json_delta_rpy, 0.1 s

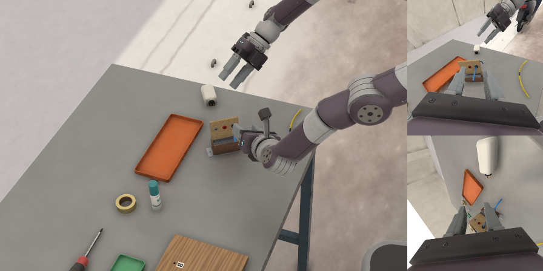R 671 -181 923, 55 61 -58, -57 -24 -79, 40. L 583 51 953, 50 -78 -37, -85 -39 -34, 43. Camera 331 1307 2204, 20 -68 -70, -97 -21 -7

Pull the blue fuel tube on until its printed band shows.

{"right": {"position": {"x": -3.2, "y": -6.4, "z": 6.1}}}
